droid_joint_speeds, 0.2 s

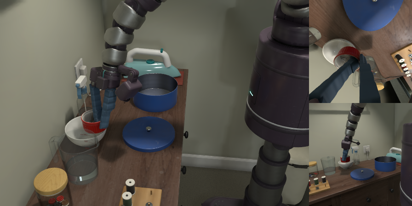R joints -46 23 29 14 -3 13 -70, 652 194 116, 17 26 -95, -87 50 -2, 6. Torso joints 362. Camera 369 1045 778, 10 -83 -55, -99 -12 0

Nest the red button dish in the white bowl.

[0.09, 0.14, -0.13, -0.18, 0.58, 0.15, -0.16, 1.00, 0.000]
